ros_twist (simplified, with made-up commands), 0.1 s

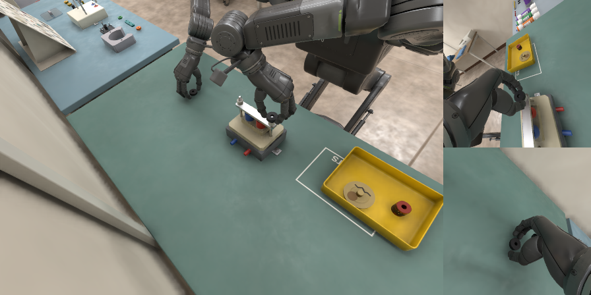R 471 -315 15, 0 0 -100, 100 0 0, 37, tips 15 21 125, 24 73 125, 7 72 125, -10 40 66, -22 39 59. L 471 56 147, -1 0 -100, 31 -95 0, 23, tips 17 -27 125, 24 -64 126, 6 -65 125, -10 -42 56, -22 -41 51. Base. Camera 795 287 606, -31 -47 -83, -71 69 -13

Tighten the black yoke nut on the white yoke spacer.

right_twist: {linear: {x: 0.002, y: 0.003, z: 0.000}, angular: {x: 0.00, y: 0.00, z: 0.00}}
right_gripper: {position: 0.037}
right_thumb: {thumb_x: 0.000, thumb_y: 0.000, thumb_z: 0.000}
right_index: {index_x: 0.000, index_y: 0.000, index_z: 0.000}
right_middle: {middle_x: 0.000, middle_y: 0.000, middle_z: 0.000}
right_ring: {ring_x: 0.000, ring_y: 0.000, ring_z: 0.000}
right_little: {little_x: 0.000, little_y: 0.000, little_z: 0.000}
left_twist: {linear: {x: 0.005, y: 0.001, z: -0.005}, angular: {x: 0.01, y: -0.02, z: -2.02}}
left_gripper: {position: 0.008}
left_thumb: {thumb_x: 0.000, thumb_y: 0.000, thumb_z: 0.000}
left_index: {index_x: 0.000, index_y: 0.000, index_z: 0.000}
left_middle: {middle_x: 0.000, middle_y: 0.000, middle_z: 0.000}
left_ring: {ring_x: 0.000, ring_y: 0.000, ring_z: 0.000}
left_little: {little_x: 0.000, little_y: 0.000, little_z: 0.000}
cmd_vel: {linear: {x: 0.000, y: 0.000}, angular: {z: 0.00}}
